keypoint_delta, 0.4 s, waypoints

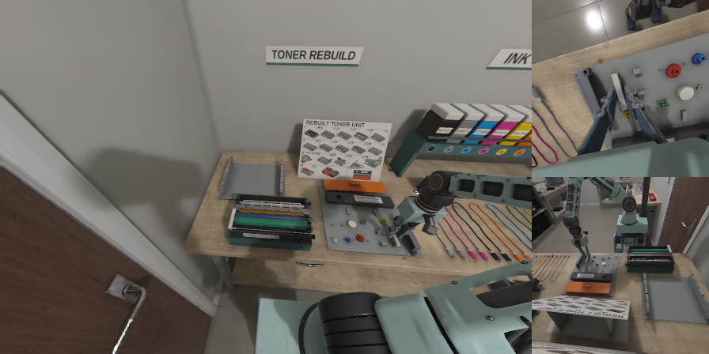R 498 630 332, 0 100 1, -100 0 8, 21. Base. Camera 1562, 0 70 71, 100 0 0

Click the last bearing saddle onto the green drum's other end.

R501500500477500502519499498 B500500500
